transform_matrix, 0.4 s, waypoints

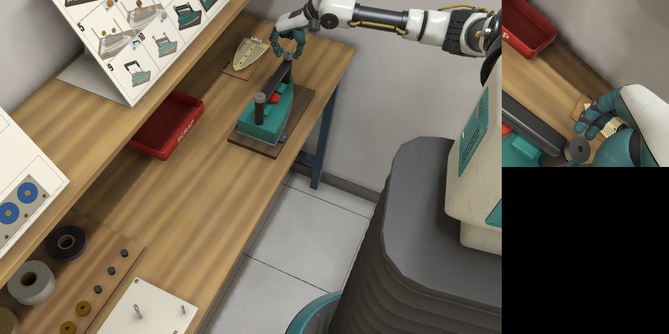R 447 -521 176, -1 0 -100, 100 -9 -1, 30, tips 15 23 125, 24 67 126, 6 67 126, -10 40 66, -21 39 59. Base. Camera 242 524 1035, 17 -59 -79, -96 -29 1
matrix: 0.086 0.996 -0.005 0.447 0.996 -0.086 -0.002 -0.521 -0.003 -0.005 -1.000 0.176; gripper: 0.030; thumb: 0.015 0.023 0.125; index: 0.024 0.067 0.126; middle: 0.006 0.067 0.126; ring: -0.010 0.040 0.066; little: -0.021 0.039 0.059
base: 0.000 0.000 0.000

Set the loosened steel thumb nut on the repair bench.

matrix: 0.081 0.997 -0.005 0.443 0.997 -0.081 -0.001 -0.521 -0.002 -0.005 -1.000 0.175; gripper: 0.008; thumb: 0.016 0.037 0.121; index: 0.023 0.059 0.124; middle: 0.006 0.060 0.123; ring: -0.010 0.040 0.063; little: -0.021 0.039 0.057
